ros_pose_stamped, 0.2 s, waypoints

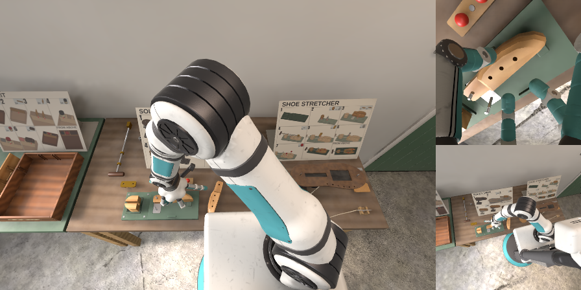R 307 341 91, 10 1 -100, -99 14 -9, 53, tips 0 -35 147, 109 -35 133, 20 28 146, -20 28 147, -112 -36 130. Base. Camera 10 187 917, 54 -2 -84, -3 -100 0
pose: {position: {x: 0.3066, y: 0.3411, z: 0.0910}, orientation: {x: -0.654, y: 0.755, z: -0.027, w: 0.040}}
gripper: {position: 0.0528}
thumb: {thumb_x: 0.0000, thumb_y: -0.0346, thumb_z: 0.1468}
index: {index_x: 0.1089, index_y: -0.0352, index_z: 0.1329}
middle: {middle_x: 0.0202, middle_y: 0.0278, middle_z: 0.1464}
ring: {ring_x: -0.0202, ring_y: 0.0277, ring_z: 0.1470}
little: {little_x: -0.1124, little_y: -0.0363, little_z: 0.1297}
base: {forward: 0.0000, left: 0.0000, turn_left: 0.000}

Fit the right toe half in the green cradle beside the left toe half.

pose: {position: {x: 0.3047, y: 0.3165, z: 0.1001}, orientation: {x: -0.531, y: 0.845, z: -0.042, w: 0.038}}
gripper: {position: 0.0537}
thumb: {thumb_x: 0.0000, thumb_y: -0.0348, thumb_z: 0.1469}
index: {index_x: 0.1136, index_y: -0.0365, index_z: 0.1282}
middle: {middle_x: 0.0206, middle_y: 0.0282, middle_z: 0.1463}
ring: {ring_x: -0.0202, ring_y: 0.0273, ring_z: 0.1469}
little: {little_x: -0.1125, little_y: -0.0365, little_z: 0.1295}
base: {forward: -0.0001, left: 0.0001, turn_left: 0.000}
